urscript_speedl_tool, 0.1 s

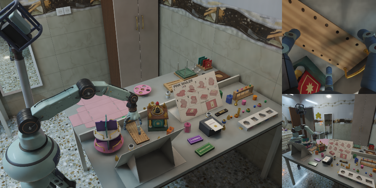R -93 1236 1385, 6 99 -15, -44 16 88, 133, tips 0 -75 147, 64 37 147, -64 37 146. Base. Camera 1271, -2 56 83, 100 4 0

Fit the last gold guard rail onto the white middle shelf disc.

speedl(in_tool([0.008, 0.006, 0.046, 0.00, 0.00, 0.00]), a=5)
rq_move(16)
set_thumb([0.000, 0.000, 0.000])
set_index([0.000, 0.000, 0.000])
set_middle([0.000, 0.000, 0.000])
set_base([0.000, 0.000, 0.00])
